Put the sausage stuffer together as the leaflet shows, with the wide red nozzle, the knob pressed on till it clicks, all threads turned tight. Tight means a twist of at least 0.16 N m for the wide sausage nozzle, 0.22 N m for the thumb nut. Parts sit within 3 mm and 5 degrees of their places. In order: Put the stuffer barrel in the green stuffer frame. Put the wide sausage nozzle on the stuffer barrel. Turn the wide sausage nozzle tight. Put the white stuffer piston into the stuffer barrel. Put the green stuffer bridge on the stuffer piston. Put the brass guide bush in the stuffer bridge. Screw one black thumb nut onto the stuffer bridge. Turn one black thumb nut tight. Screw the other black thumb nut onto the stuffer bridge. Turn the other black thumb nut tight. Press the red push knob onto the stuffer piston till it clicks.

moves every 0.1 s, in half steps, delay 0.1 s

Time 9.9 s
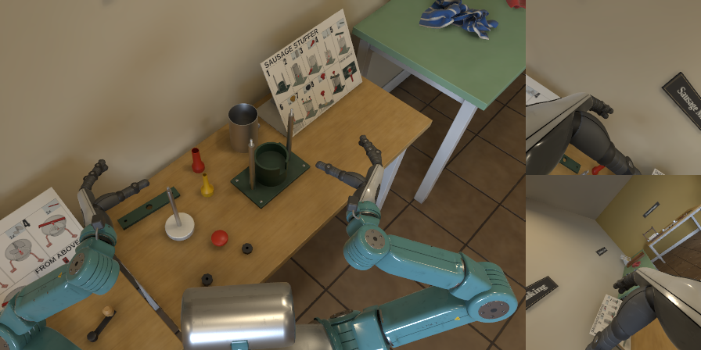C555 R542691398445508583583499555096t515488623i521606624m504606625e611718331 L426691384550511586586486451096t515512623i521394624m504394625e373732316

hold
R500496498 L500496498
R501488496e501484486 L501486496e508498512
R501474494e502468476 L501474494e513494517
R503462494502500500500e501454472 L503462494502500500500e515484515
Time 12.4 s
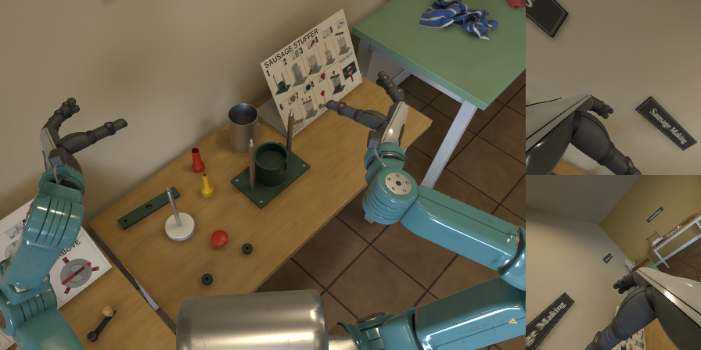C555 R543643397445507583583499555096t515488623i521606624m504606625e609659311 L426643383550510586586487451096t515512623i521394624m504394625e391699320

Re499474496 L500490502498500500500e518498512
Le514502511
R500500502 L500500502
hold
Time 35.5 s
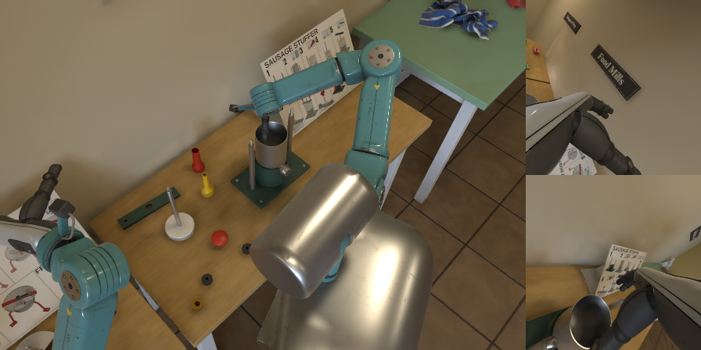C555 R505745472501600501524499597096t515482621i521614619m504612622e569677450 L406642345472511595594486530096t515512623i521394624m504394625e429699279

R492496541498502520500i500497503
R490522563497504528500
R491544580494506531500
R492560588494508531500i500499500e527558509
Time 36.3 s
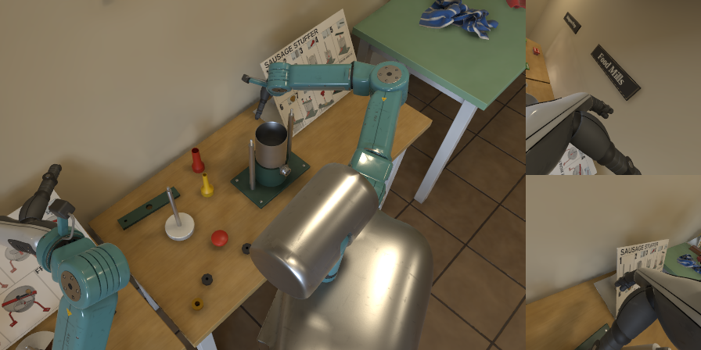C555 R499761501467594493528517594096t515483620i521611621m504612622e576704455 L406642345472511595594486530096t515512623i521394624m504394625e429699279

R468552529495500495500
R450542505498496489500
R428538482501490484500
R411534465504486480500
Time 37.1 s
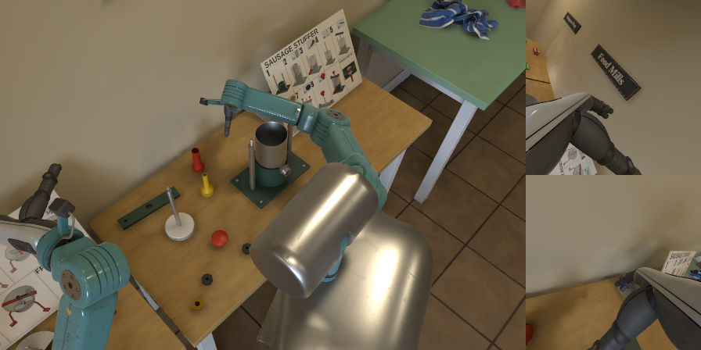C555 R469776492489599491517510598096t515483620i521611621m504612622e540738452 L406642346472511595594486530096t515512623i521394624m504394625e429699279

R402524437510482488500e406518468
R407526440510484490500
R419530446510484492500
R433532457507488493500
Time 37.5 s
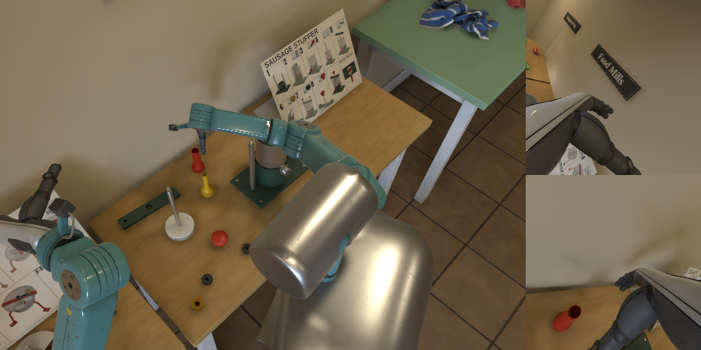C555 R451782480498600497505503600096t515483620i521611621m504612622e522741445 L406642345472511595594486530096t515512623i521394624m504394625e429699279

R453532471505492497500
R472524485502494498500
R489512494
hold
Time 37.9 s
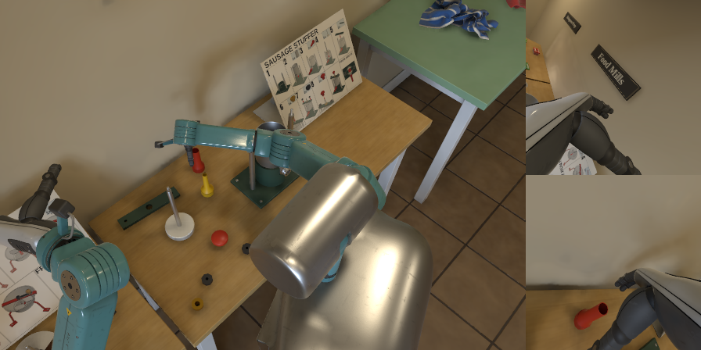C555 R444786476501600500501500600096t515483620i521611621m504612622e516742441 L406642346472511595594486530096t515512623i521394624m504394625e429699279

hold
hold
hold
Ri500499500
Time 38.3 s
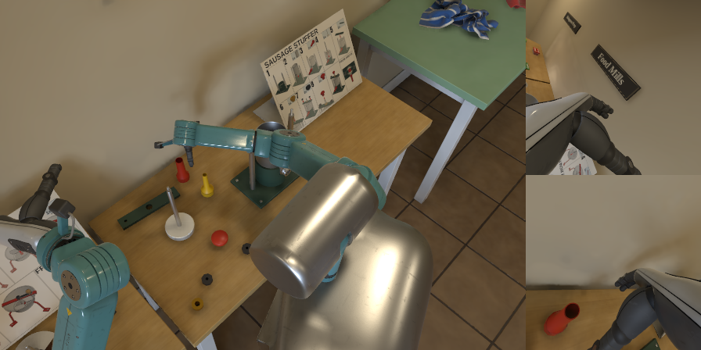C555 R444786476501600500501500600096t515483620i521611622m504612622e516742441 L406642346472511595594486530096t515512623i521394624m504394625e429699279

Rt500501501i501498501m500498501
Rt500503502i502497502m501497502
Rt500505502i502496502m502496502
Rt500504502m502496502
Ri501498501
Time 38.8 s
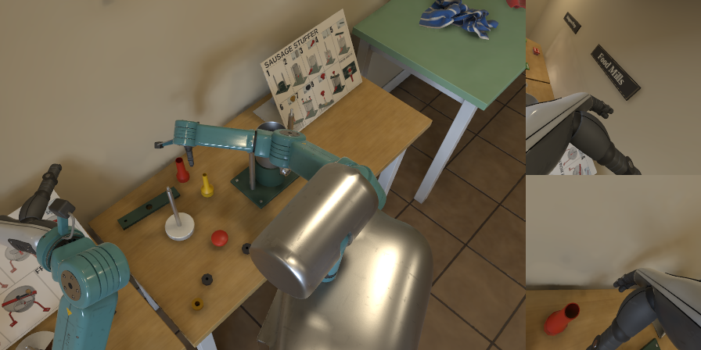C555 R444786476501600500501500600096t515487623i523606624m506608625e516742441 L406642346472511595594486530096t515512623i521394624m504394625e429699279

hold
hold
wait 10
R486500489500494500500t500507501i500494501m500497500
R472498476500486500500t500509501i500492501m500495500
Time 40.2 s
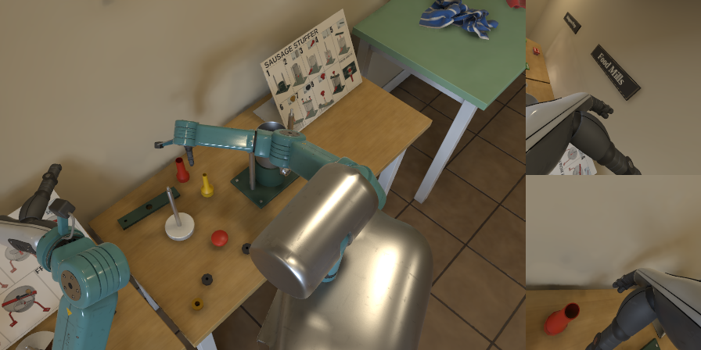C555 R444786476501600500501500600096t515488623i524606624m507606625e516742440 L406642346472511595594486530096t515512623i521394624m504394625e429699279

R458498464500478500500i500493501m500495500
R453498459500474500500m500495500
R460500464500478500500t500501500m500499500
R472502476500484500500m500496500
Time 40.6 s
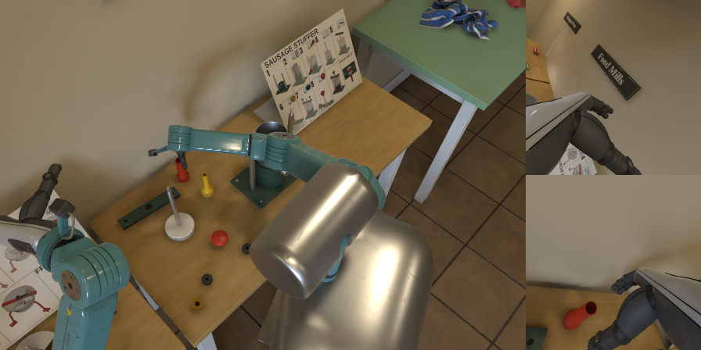C555 R435786469501600500485501599087t515497624i524597626m506600625e511742437 L406642346472511595594486530096t515512623i521394624m504394625e429699279

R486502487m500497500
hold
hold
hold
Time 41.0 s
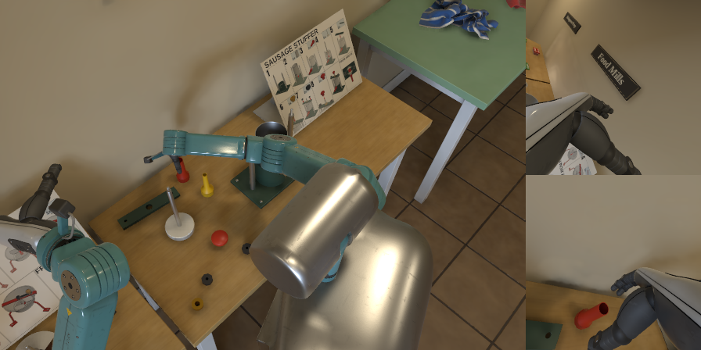C555 R432786466501600500480501598085t515497624i524597626m506597625e510742437 L406642346472511595594486530096t515512623i521394624m504394625e429699279

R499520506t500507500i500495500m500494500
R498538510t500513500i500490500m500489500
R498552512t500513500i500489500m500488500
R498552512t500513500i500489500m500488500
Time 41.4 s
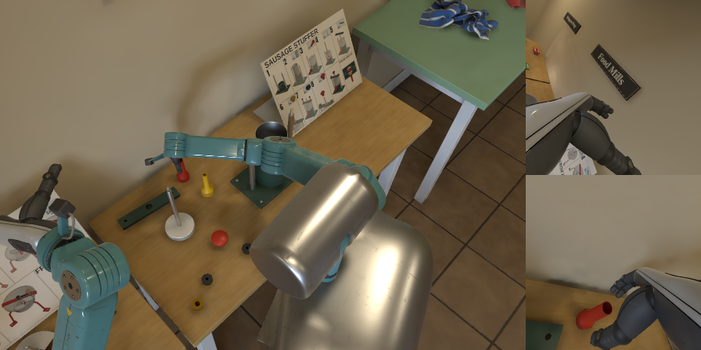C555 R432793468501600499480501598065t515508624i524588626m506587625e510744435 L406642346472511595594486530096t515512623i521394624m504394625e429699279

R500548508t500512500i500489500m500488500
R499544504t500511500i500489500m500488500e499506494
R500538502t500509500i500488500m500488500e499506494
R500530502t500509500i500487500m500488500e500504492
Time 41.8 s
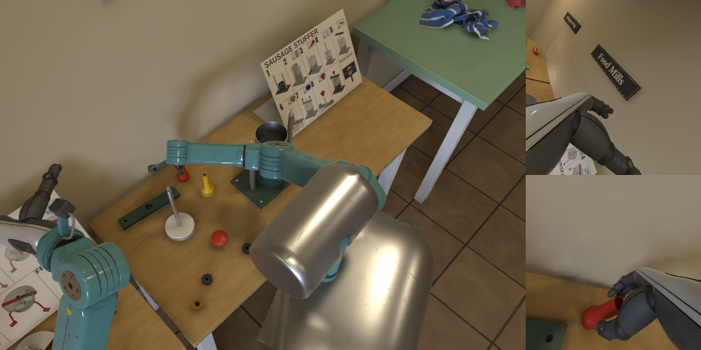C555 R432802469501600500480501598037t515521624i524574626m506572625e509746433 L406642346472511595594486530096t515512623i521394624m504394625e429699280

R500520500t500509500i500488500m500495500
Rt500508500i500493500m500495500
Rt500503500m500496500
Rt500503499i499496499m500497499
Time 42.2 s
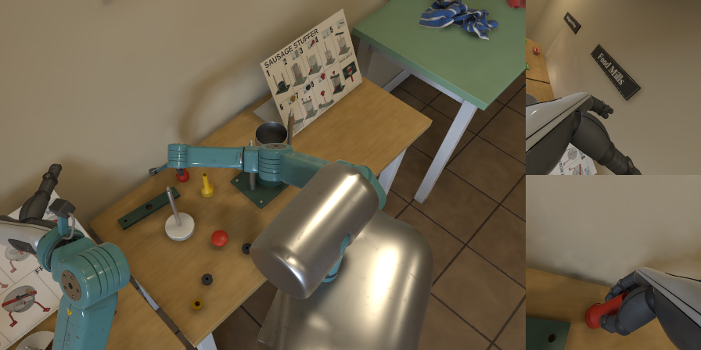C555 R432804469501600500480501598022t515528625i524565626m506565626e508746432 L406642345472511595594486530096t515512623i521394624m504394625e429699279

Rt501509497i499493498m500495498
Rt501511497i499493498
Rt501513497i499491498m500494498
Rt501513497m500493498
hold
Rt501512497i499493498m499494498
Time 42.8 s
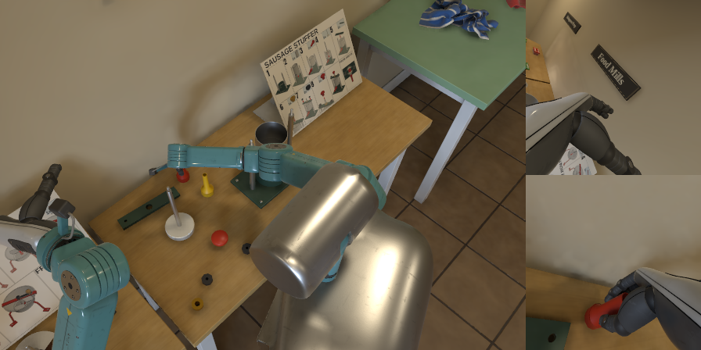C555 R432805469501600500480501598020t515528624i524562626m507563625e508746432 L406642346472511595594486530096t515512623i521394624m504394625e429699279

Rt501510497m499496498
Rt501509498i499494498
Rt501508498i499495498m500497499
Rt501509498
hold
Rt501510498m500496499
Ri499494498
R500490500m500496498
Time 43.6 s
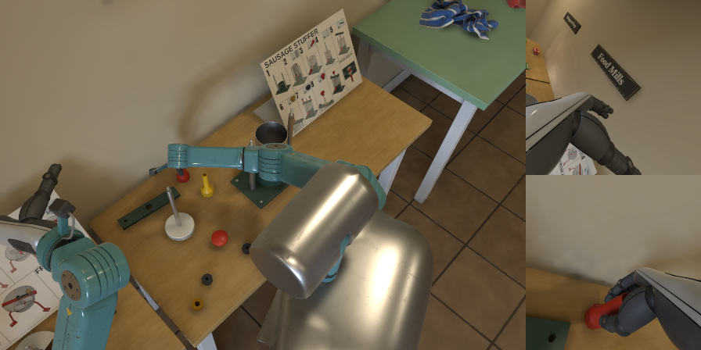C555 R432805469501600500480501598020t515527624i524562626m506563626e508746432 L406642346472511595594486530096t515512623i521394624m504394625e429699279

R500470500
R500450500
R500436500
R502428498501498504500
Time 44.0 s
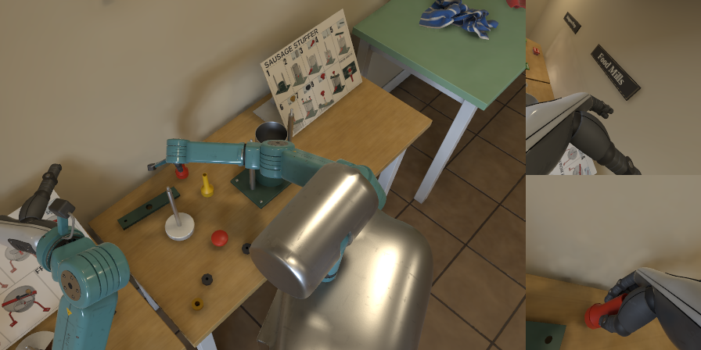C555 R432796469501600500480500598020t515527624i524562625m506563625e510744435 L406642346472511595594486530096t515512623i521394624m504394625e429699279

R505420497500496510500t501511497
R512414490499494518500t501512497m500496499
R520404481499490526500t501514496i498493498m500495498
R527398475500488533500t502515496i498492498m500494498e573490546
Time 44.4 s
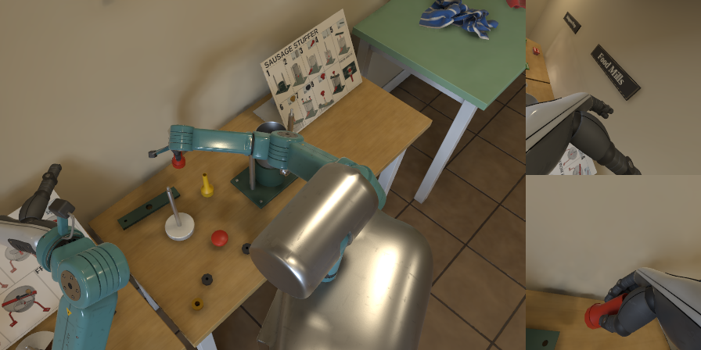C555 R433778467488599500476497597020t515528624i524562625m506563625e518742442 L406642346472511595594486530096t515512623i521394624m504394625e429699279

R532396471500486535500t502515496
R538398470496484534500
R540400469494482533500
R543402467490484533500t501514496
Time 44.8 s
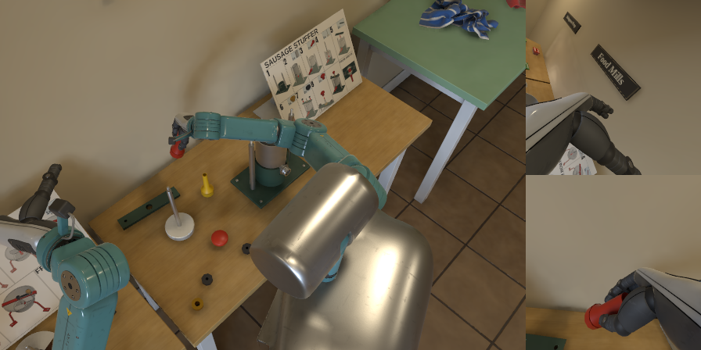C555 R440756461464593496467491594020t516528624i524563626m506563625e534739450 L406642346472511595594486530096t515512623i521394624m504394625e429699279

R543402467486486532500t501513497e568474527
R541402465482488531500e561470524
R538404462480490531500
R534404460480492529500t501512497m500495498
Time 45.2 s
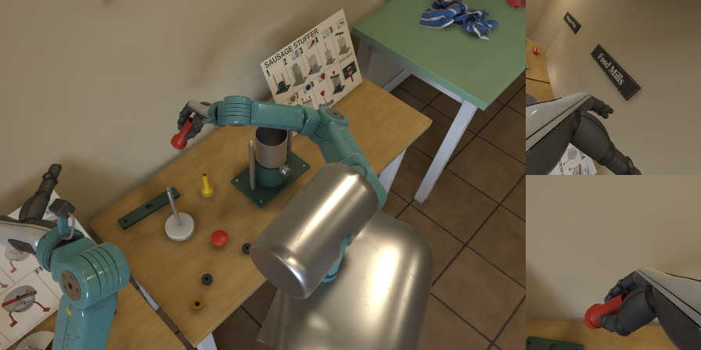C555 R448735453445582483461492592020t516528624i524562626m506563625e546734454 L406642346472511595594486530096t515512623i521394624m504394625e429699279

R530404459479496527500i499493498
R525402456479500525500t501511497
R519404453481504523500m500496498
R513406450484508521500
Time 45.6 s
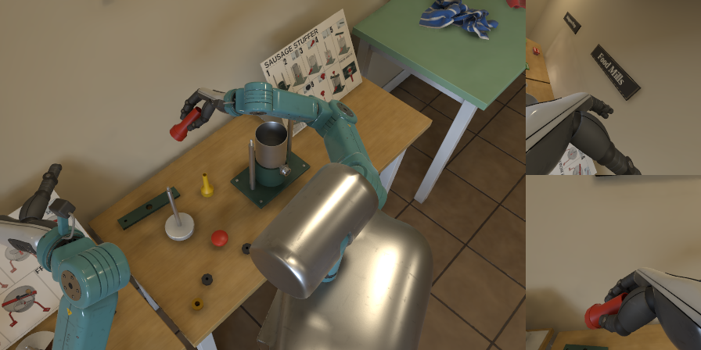C555 R453714443431567473461498592020t516528624i524562626m507563625e547731456 L406642346472511595594486530096t515512623i521394624m504394625e429699280

R512408449486508520500t500509498i499494499m500497499
R508418457491508517500
R506436467494506511500t500511497i499494498m500496499
R507458475498502510500t501508498i499495498m500497499
